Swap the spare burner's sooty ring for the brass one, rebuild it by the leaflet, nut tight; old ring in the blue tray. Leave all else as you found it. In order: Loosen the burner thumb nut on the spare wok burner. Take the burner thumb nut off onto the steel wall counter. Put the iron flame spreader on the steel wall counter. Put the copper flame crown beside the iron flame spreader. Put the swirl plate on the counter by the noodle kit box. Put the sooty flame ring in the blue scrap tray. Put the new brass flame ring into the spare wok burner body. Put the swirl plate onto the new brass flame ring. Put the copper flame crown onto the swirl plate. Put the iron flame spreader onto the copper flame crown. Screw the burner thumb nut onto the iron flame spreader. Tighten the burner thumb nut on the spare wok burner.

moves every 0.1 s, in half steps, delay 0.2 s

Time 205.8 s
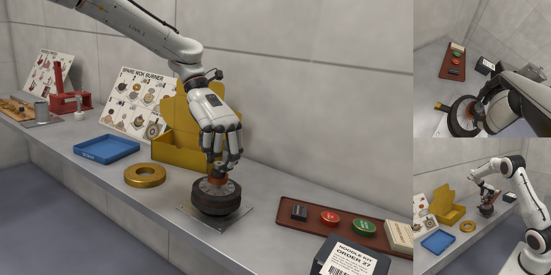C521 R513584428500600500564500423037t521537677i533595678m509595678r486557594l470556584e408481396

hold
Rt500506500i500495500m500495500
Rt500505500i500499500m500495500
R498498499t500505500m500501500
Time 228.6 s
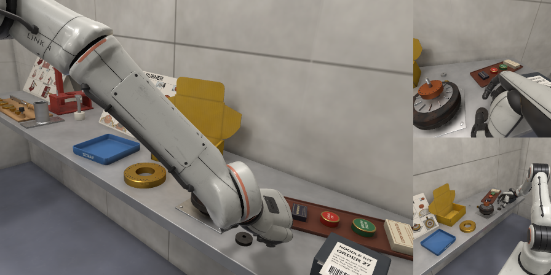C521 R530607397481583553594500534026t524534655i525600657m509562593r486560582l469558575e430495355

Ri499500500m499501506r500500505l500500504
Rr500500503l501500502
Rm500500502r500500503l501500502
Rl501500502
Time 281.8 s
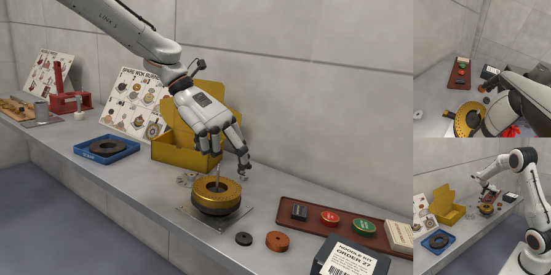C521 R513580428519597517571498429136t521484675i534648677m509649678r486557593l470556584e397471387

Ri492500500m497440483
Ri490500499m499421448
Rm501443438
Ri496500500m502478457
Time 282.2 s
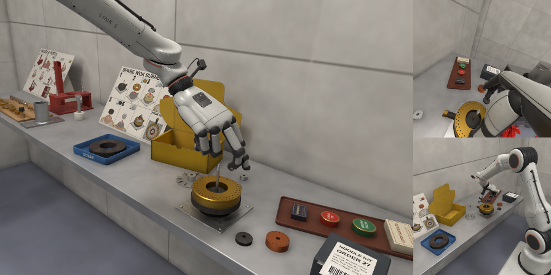C521 R513580428519597517570498429119t521484675i527648677m506600667r486557593l470555585e397471387

Rm501495483
Rm501499491
hold
Rm500501496
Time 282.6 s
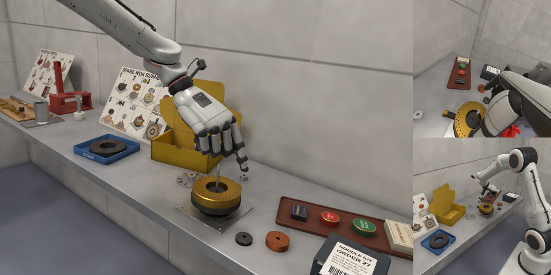C521 R513580428519597517570498429099t521484675i521648676m509561609r486557593l470555585e397471387

hold
hold
hold
hold
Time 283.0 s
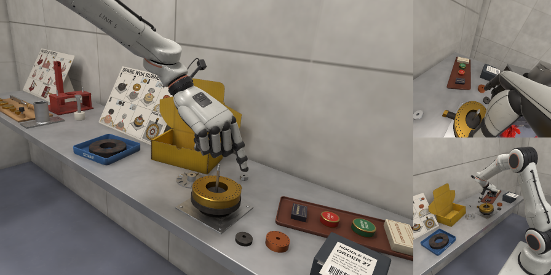C521 R513580428519597517571498429099t521484675i521648676m509562605r486557593l470555585e397471387

hold
hold
hold
hold
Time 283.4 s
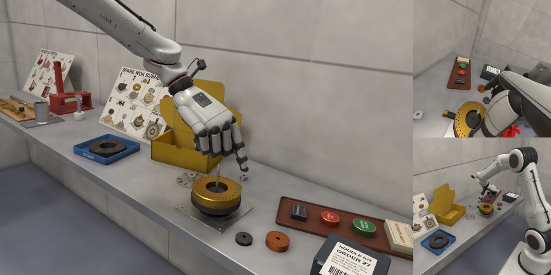C521 R513580428519597517571498429099t521484675i521648676m509562605r486557593l470555585e397471387

hold
hold
hold
hold
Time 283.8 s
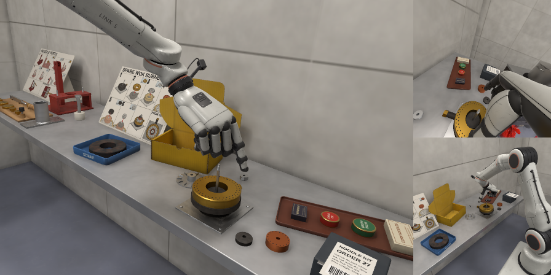C521 R513580428519597517571498429099t521484675i521648676m509562605r486557593l470555585e397471387

hold
hold
hold
hold
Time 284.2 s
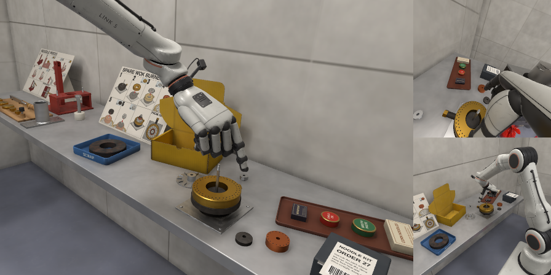C521 R513580428519597517571498429099t521484675i521648676m509562605r486557593l470555585e397471387

hold
hold
hold
hold
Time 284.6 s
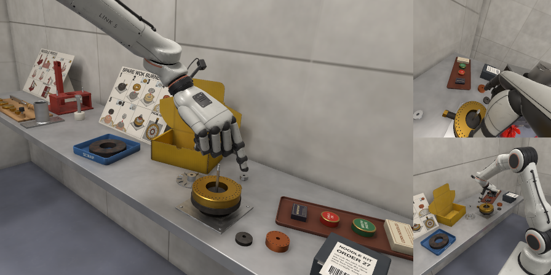C521 R513580428519597517571498429099t521484675i521648676m509562605r486557593l470555585e397471387

hold
hold
hold
hold
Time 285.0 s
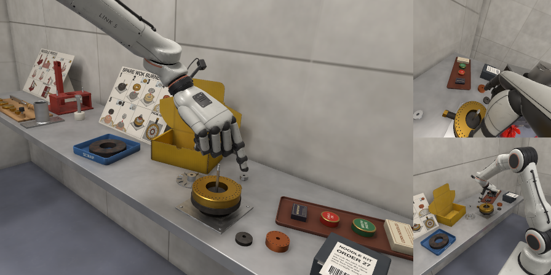C521 R513580428519597517571498429099t521484675i521648676m509562605r486557593l470555585e397471387

hold
hold
hold
hold
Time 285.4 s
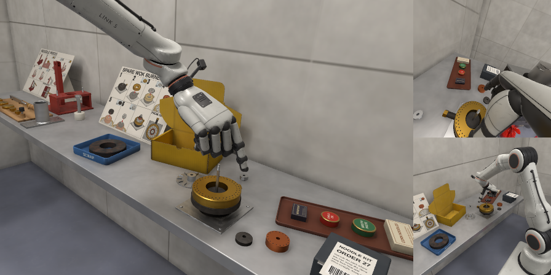C521 R513580428519597517571498429099t521484675i521648676m509562605r486557593l470555585e397471387

hold
hold
hold
hold
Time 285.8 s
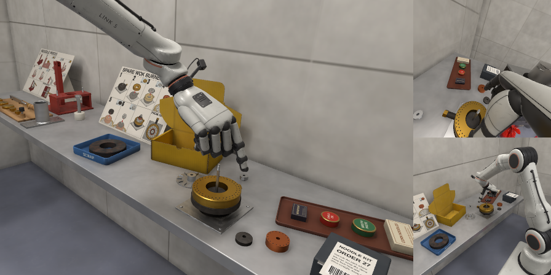C521 R513580428519597517571498429099t521484675i521648676m509562605r486557593l470555585e397471387

hold
hold
hold
hold
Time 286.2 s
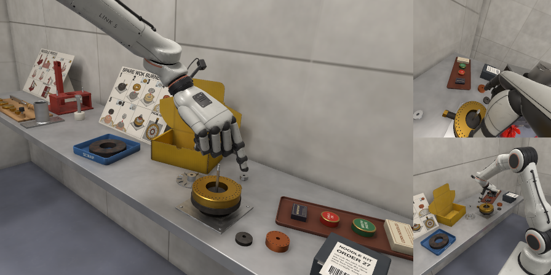C521 R513580428519597517571498429099t521484675i521648676m509562605r486557593l470555585e397471387

hold
hold
hold
hold
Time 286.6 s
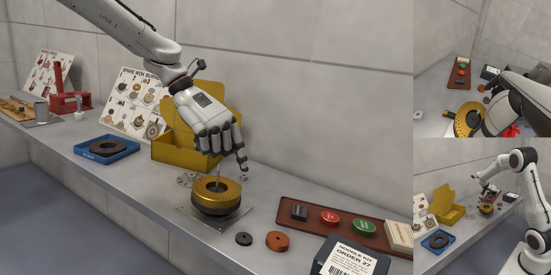C521 R513580428519597517571498429099t521484675i521648676m509562605r486557593l470555585e397471387

hold
hold
hold
hold
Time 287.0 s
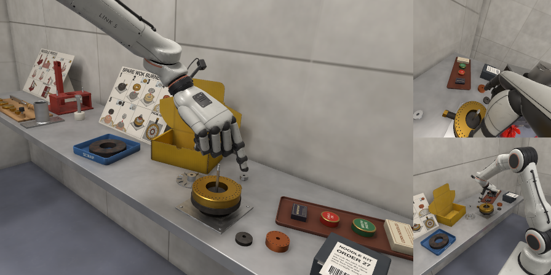C521 R513580428519597517571498429099t521484675i521648676m509562605r486557593l470555585e397471387

hold
hold
hold
hold
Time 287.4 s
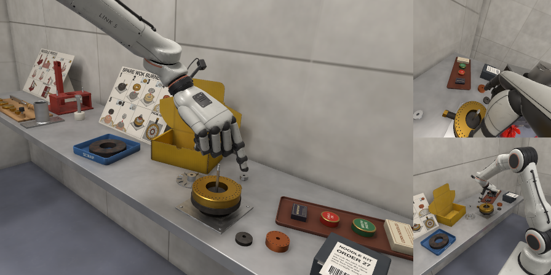C521 R513580428519597517571498429099t521484675i521648676m509562605r486557593l470555585e397471387

hold
hold
hold
hold
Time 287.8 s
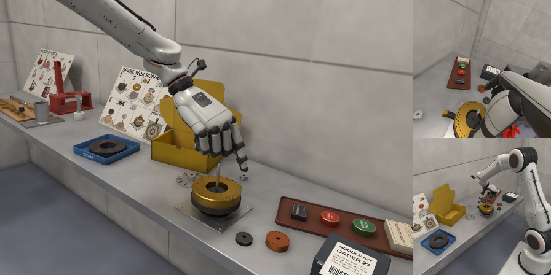C521 R513580428519597517571498429099t521484675i521648676m509562605r486557593l470555585e397471387

hold
hold
hold
hold
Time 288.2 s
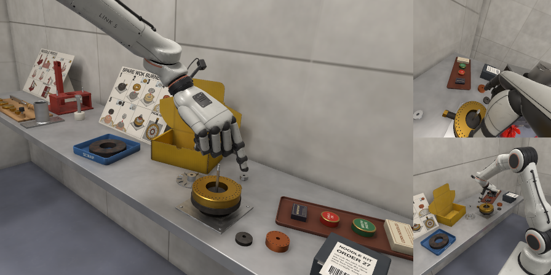C521 R513580428519597517571498429099t521484675i521648676m509562605r486557593l470555585e397471387

hold
hold
hold
hold
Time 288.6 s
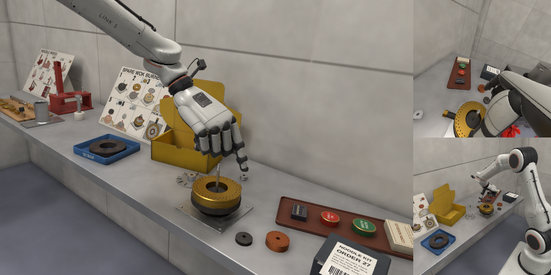C521 R513580428519597517571498429099t521484675i521648676m509562605r486557593l470555585e397471387

hold
hold
hold
hold
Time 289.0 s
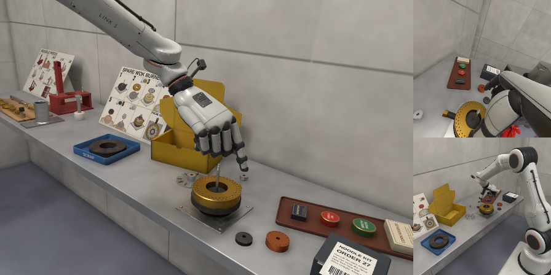C521 R513580428519597517571498429099t521484675i521648676m509562605r486557593l470555585e397471387

hold
hold
hold
hold
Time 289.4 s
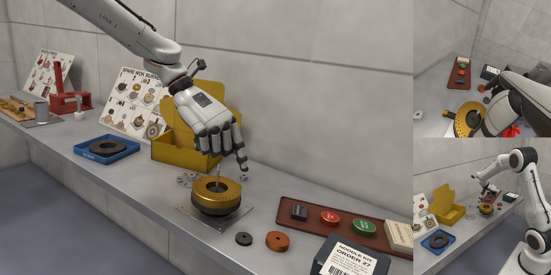C521 R513580428519597517571498429099t521484675i521648676m509562605r486557593l470555585e397471387

hold
hold
hold
R498480499501502498500t500501500i500494501
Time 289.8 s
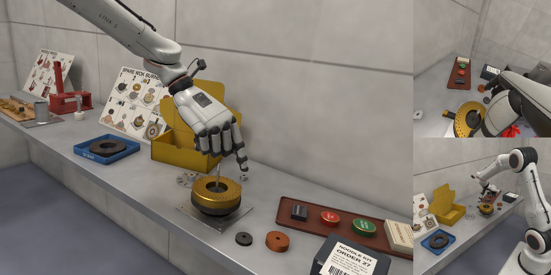C521 R513580428519597517571498429099t521484675i521648676m509562605r486557593l470555585e397471387

R497458498503506495500t500506502i500488502
R495428497504512493500t500511501i500484501
R494412499505518491500t500515501i500487500
R493398503506520490500t500511500i500489500
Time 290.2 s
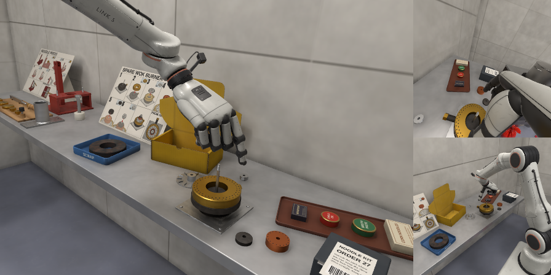C521 R513574428522596518568498427090t521488676i521638678m509562605r486557593l470555585e395469387

R490396508506520490500t500510500i500488500
R481400524509522489500t500511500i500487500
R472412544510526487500t500511500i500488500
R461434565508528486500t500510500i500488500
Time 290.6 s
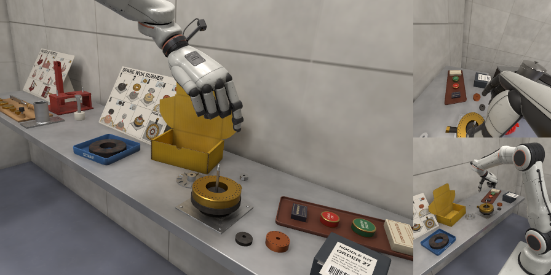C521 R512552429533593518556497417065t522505677i522620678m509562605r486557593l470555585e389466384

R453458583507526488500t500510500i500488500
R446484594507524488500t500510500i500488500
R445504595509522489500t500510500i500489500
R451530590508520491500t500510500i500495500
